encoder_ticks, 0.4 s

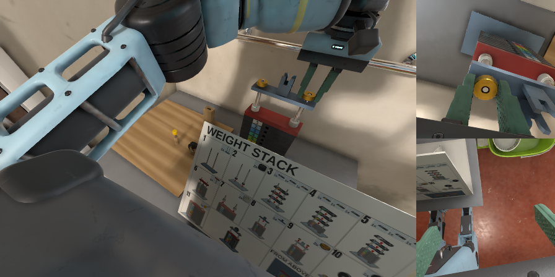R joints 149 67 -76 130 -47 114 -106, 279 -292 368, 0 0 -100, 0 -100 0, 110. L joints 134 -5 -92 47 106 -101 50, 570 -29 310, 1 1 -100, 7 100 1, 26. Torso joints 427. Base. Head 27 48. Camera 173 36 514, 60 30 -74, 45 -89 0
3740,2815,1184,3524,1510,3341,837,110,3577,1992,1004,2587,3259,900,2612,26,427,0,0,2048,2355,2594

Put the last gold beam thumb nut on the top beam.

3739,2816,1184,3524,1509,3341,835,110,3562,1988,1030,2583,3226,887,2023,0,427,0,0,2048,2355,2594
